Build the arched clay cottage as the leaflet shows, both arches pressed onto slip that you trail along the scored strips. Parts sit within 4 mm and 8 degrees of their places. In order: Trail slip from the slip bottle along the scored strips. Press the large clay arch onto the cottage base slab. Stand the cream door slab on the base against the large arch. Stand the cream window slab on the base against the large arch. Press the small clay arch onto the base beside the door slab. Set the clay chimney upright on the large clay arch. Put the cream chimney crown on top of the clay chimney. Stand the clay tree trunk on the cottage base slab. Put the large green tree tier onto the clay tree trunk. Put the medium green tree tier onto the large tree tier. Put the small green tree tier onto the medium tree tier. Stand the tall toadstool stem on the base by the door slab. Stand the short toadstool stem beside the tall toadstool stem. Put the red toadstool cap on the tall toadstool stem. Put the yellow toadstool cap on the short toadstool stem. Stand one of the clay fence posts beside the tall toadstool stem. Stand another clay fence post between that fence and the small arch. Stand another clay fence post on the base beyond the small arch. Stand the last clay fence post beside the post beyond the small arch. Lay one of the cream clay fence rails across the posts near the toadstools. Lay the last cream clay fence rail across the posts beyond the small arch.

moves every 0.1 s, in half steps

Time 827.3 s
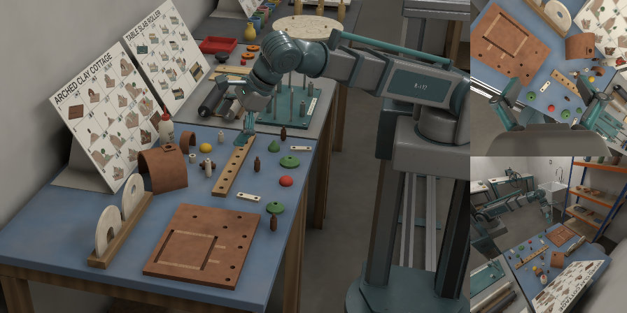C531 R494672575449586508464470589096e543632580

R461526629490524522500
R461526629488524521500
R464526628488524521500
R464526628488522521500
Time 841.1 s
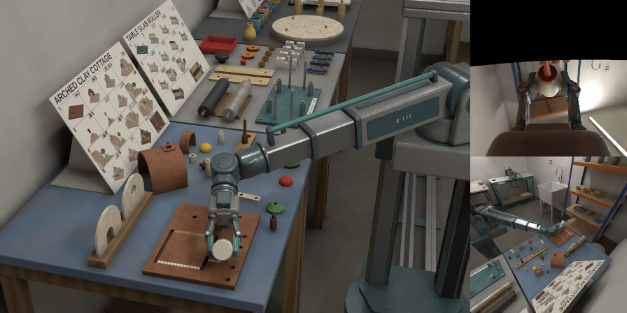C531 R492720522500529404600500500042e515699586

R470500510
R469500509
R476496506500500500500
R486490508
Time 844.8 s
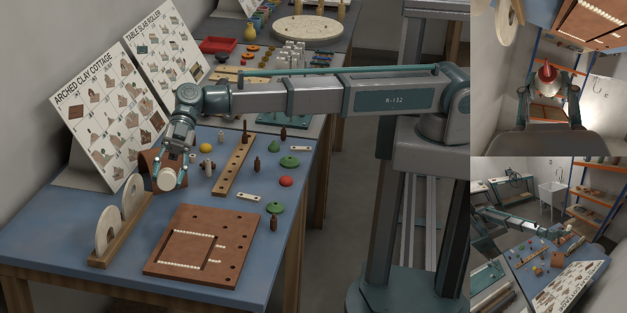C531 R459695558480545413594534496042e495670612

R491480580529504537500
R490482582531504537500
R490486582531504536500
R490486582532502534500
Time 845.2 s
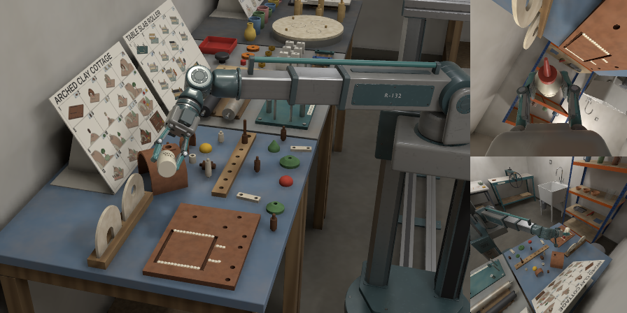C531 R457692572468554422584554502042e501663619

R490488582535502533500
R490492582535500533500
R489492584537500531500
R489494584537500531500
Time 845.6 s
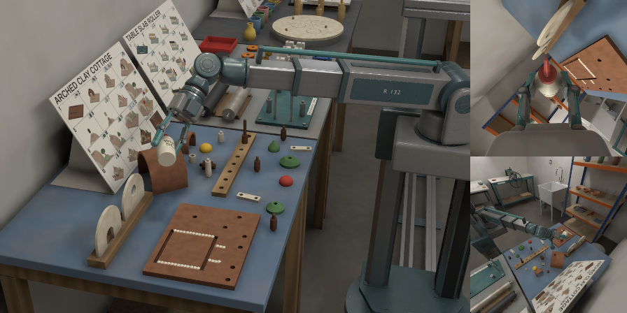C531 R456690586456561434572568515042e505658626

R491494584538500530500
R491494584539500528500
R490494586539498526500
R488494586542498525500
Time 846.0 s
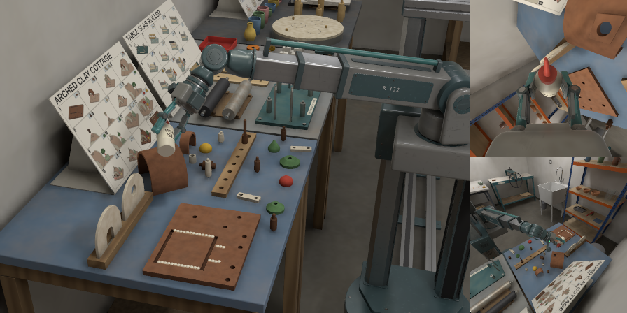C531 R454689601446566449560574531042e510655631

R489496584543498523500
R491498584543498521500
R491498584543498521500
R491500584544498519500
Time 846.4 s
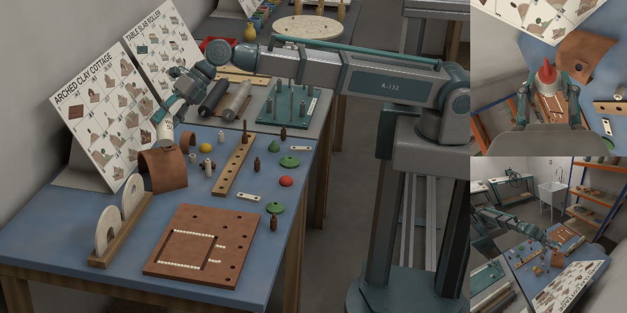C531 R452689615437570465550570551042e512653635

R491502584545498517500
R490506586546496515500
R490508586546496514500
R491512584546496514500
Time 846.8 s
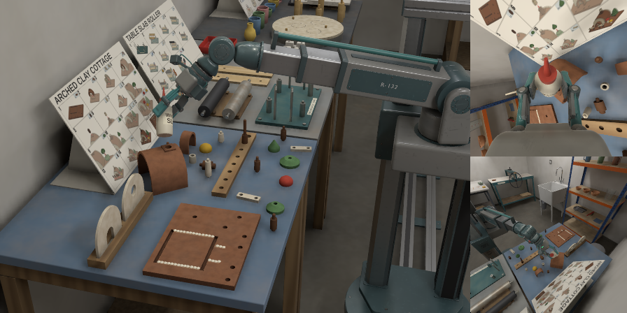C531 R450690630431570482542559569042e514654640

R492516583547498512500
R492520583546498509500
R493526581547498507500
R493530579547498505500
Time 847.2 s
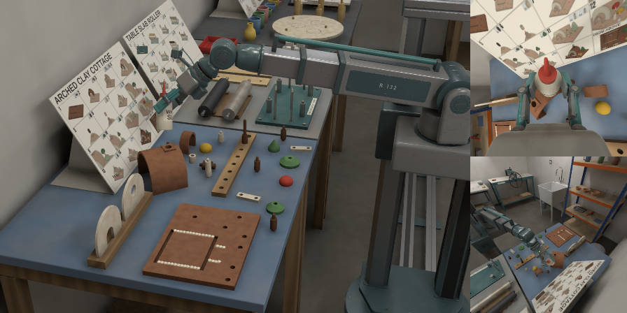C531 R449693644427568500538540583042e515658643

R494538573548498503500
R493546568548498503500
R493564564547500501500
R495578558545500500500
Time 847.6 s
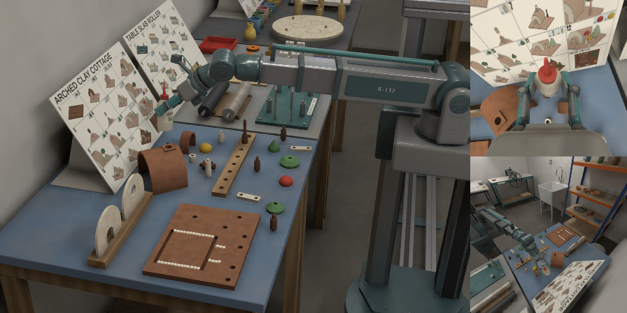C531 R447701656426564518536516592042e515666645

R497588542535500498500
R500588528522500498500
R501572513
R502554505504500500500
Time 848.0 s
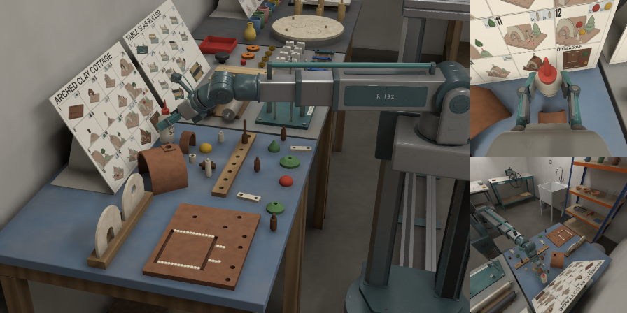C531 R447715662426561528536501593042e514680645

R502530501
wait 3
R500504500500500500518
hold
hold
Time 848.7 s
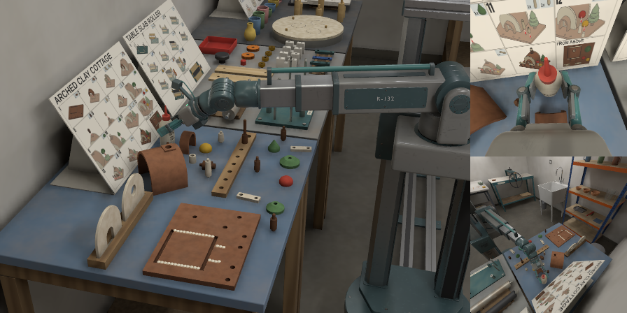C531 R447719662425560529536500593042e514683645

hold
hold
hold
hold
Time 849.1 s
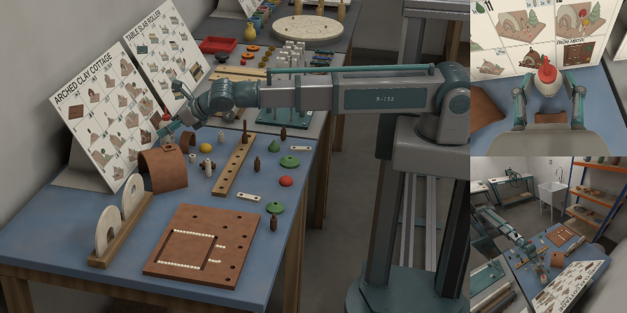C531 R447719662426560529536500593060e514683645

hold
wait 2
R513478494
R528456487501500498500
R547430477501498496500
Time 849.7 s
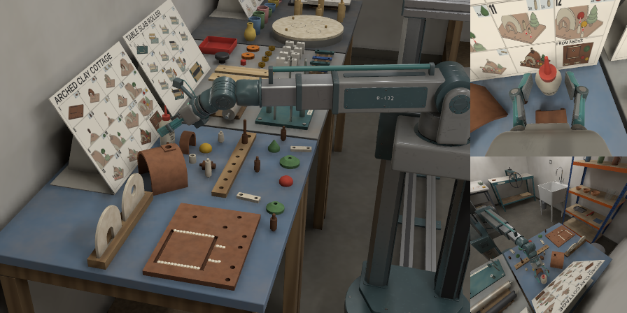C531 R449716661426561529536500593060e516681644

R556418470502496490487
R548424465503490480500
R534440462505486470500
R520454459507482464500
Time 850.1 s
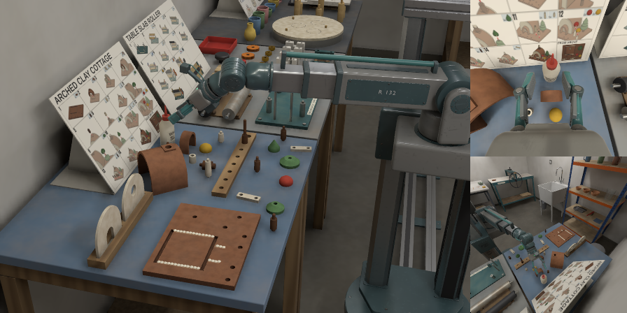C531 R457703656431567526531495595046e522667640

R514462454509478461500
R507466449507476460500
R501470447505476459500
R497476445502474460500
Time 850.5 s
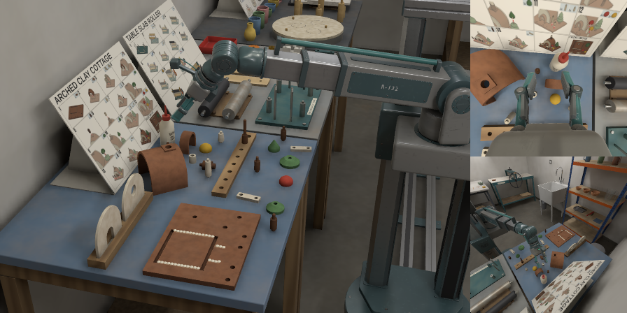C531 R459697648445581522516485598047e515655636

R494480444502474462500
R493480441501472464500
R490482443499472463500
R488486442499472463500
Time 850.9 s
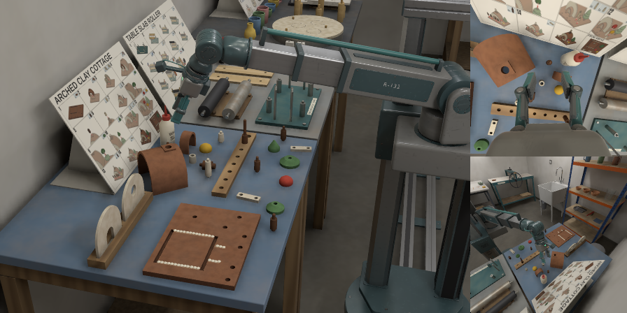C531 R458694638461591515497483598047e505647631

R486488441497472463500
R484492440497472464500
R486494441495472464500
R486500441492470465500
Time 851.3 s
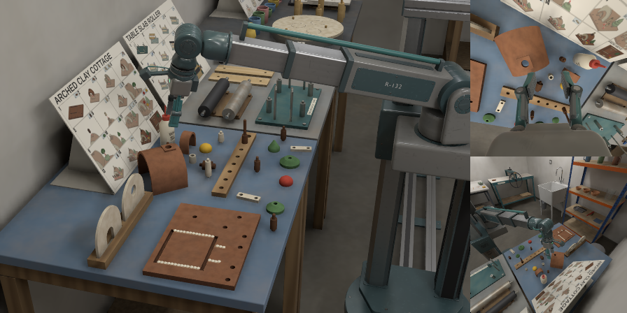C531 R456692628479597508477487597047e492642625

R486504441491470467500
R488516448492474471500
R489526455492478476500
R493532469494486483500
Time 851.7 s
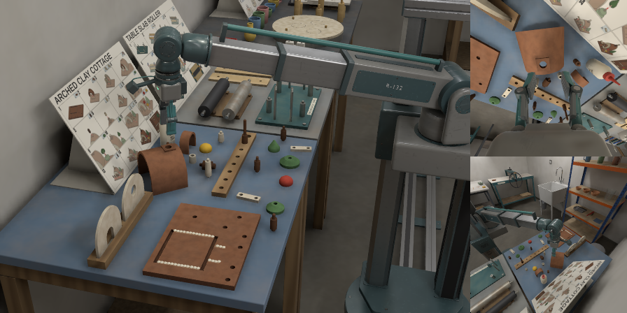C531 R454694619496600502461497592047e480643620

R495532481
R499524491
R500512496500498500500
R500504500
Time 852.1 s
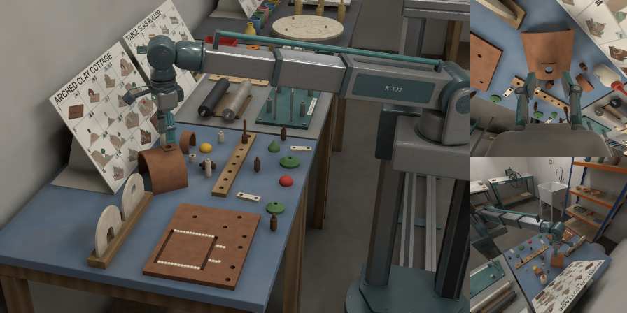C531 R453699616500600500458500591047e477646619

hold
hold
R500500500
R500510500
R500528500
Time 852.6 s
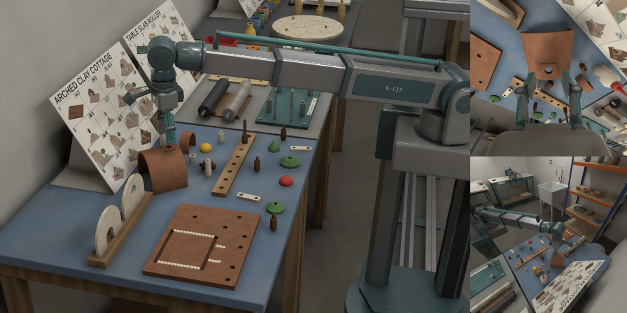C531 R453699617500600500457500590047e477647619

R499542502
R499544502
R499534502
R500520500
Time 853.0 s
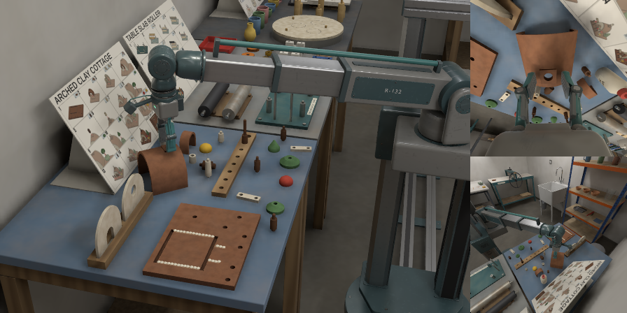C531 R453706617500600500457500590047e477653619

hold
hold
R500500500498500499460
R500500500498500499460
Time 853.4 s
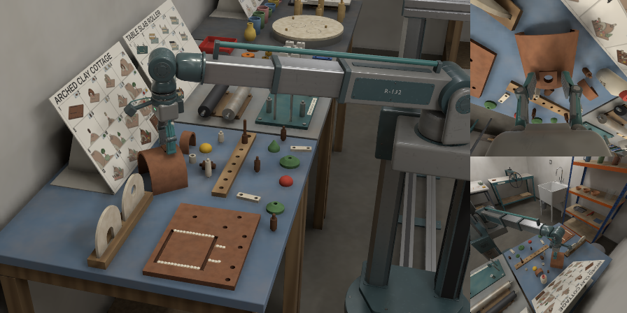C531 R453707617500600500457500590047e477653619

R500500500500500500460
hold
R500500500500500500460
hold
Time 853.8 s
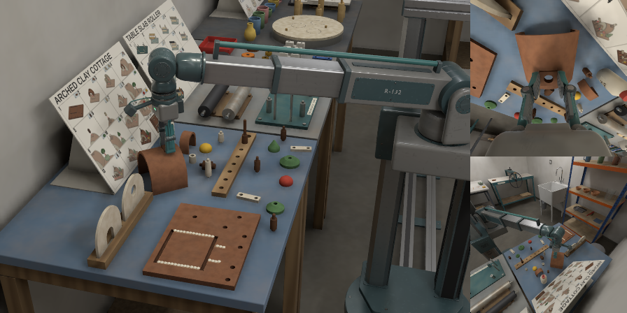C531 R453707617500600500457500590031e477653619

hold
hold
hold
hold
R500474500
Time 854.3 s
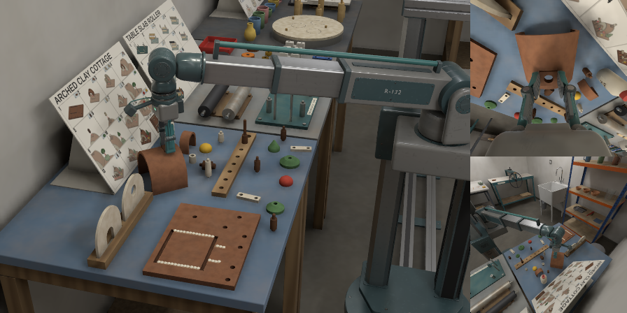C531 R453707617500600500457500590031e477653619

R500446496500498500500
R500414489500486500500
R503398480500474500500
R506404474500464500500
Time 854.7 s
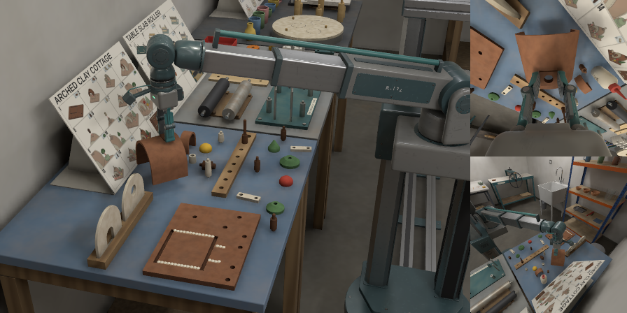C531 R453695615500600500451500587031e477643618

R505420470500458500500
R506436468500454500500
R505444464500452500500
R508450458499452502500
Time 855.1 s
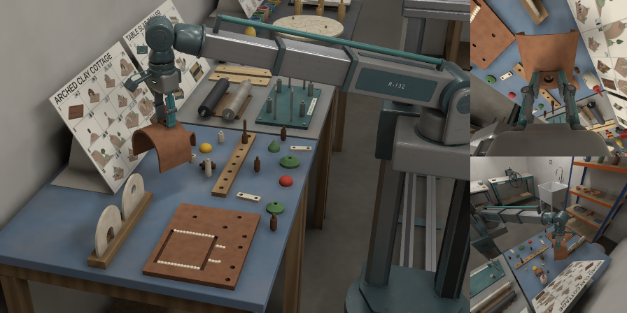C531 R454683610501600500430500572031e477633613

R508454452499452502500
R509460450498454499500
R507464447498454499500
R509470443500452500500
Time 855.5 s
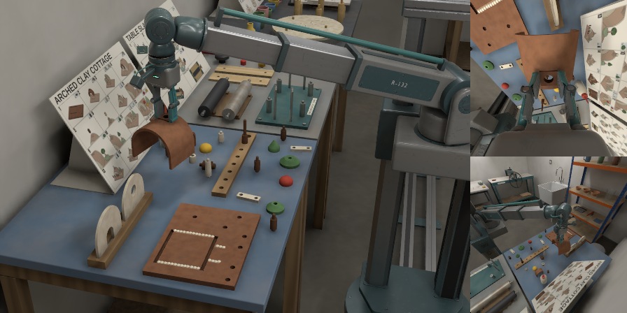C531 R455676601501600500413501549031e478626606

R510474442500452500500
R510478440500452500500
R511480438498454499500
R511484438497454501500
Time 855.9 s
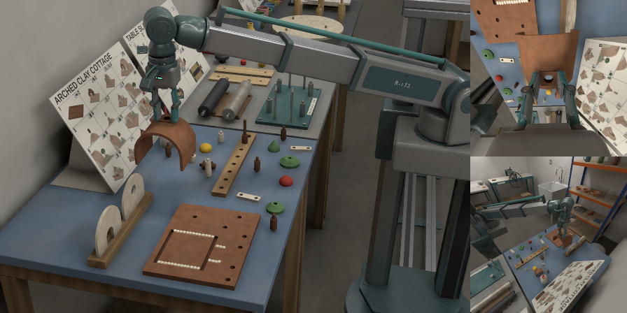C531 R457673591501600500403501523031e480623597

R512488436497454501500
R511492438499452502500
R510494435500452500500
R509496437500452500500
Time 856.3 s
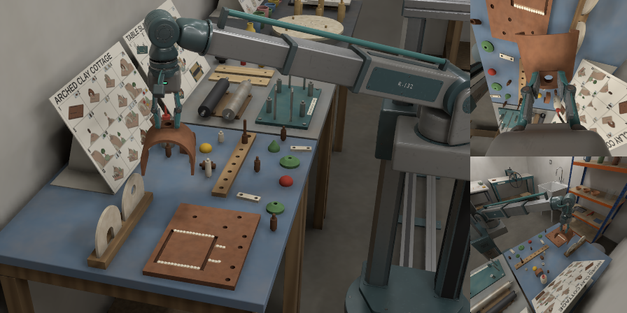C531 R459671580500600500400500495031e481622587

R510498435498454499500
R512500436498454499500
R512504436498454499500
R511508438500452500500
